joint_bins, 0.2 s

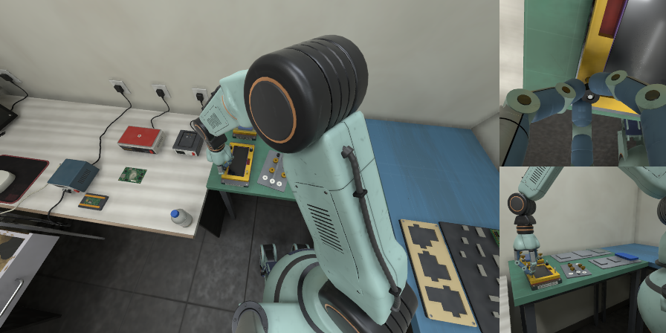R joints -39 34 100 -8 40 161, 383 323 884, 0 0 -100, -44 -90 0, 8, tips 0 -7 147, 14 7 147, -13 7 147. Torso joints 271. Base. Camera 39 210 1503, 49 0 -87, -1 -100 0

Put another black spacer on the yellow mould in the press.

128 131 128 128 125 128 0 128 128 128 128 128 128 128 128 128 128 128 128 128
